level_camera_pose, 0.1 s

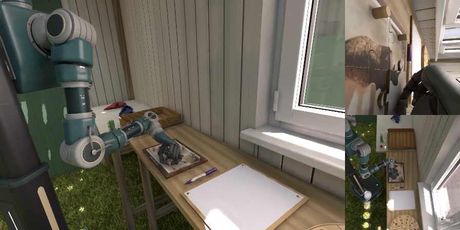R -46 401 597, -11 74 -66, 97 -7 -23, 1, tips 18 34 107, 19 56 108, 6 44 65, -10 42 58, -22 41 52. Base. Camera 422, -3 30 95, 100 9 0
R488600399489574434597493477001t500500500i500500500m500500500r500500500l500500500 B500500500

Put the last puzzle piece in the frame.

R488601399489574434597493477000t501504498i501495497
